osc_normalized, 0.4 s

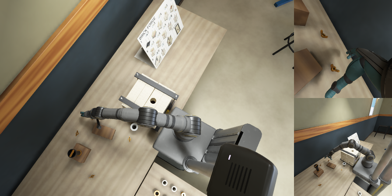R 610 223 49, 1 -3 -100, 94 35 0, 81, tips 13 -27 94, 16 105 95, 3 90 97. Base. Camera 197 219 1243, 14 -23 -96, -86 -51 0

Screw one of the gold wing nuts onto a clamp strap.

[0.000, 0.000, 0.000, 0.000, 0.000, 0.000, -0.52, -0.010, 0.063, 0.030, -0.017, -0.051, 0.023, 0.012, -0.143, -0.176, 0.000, 0.000, 0.000]
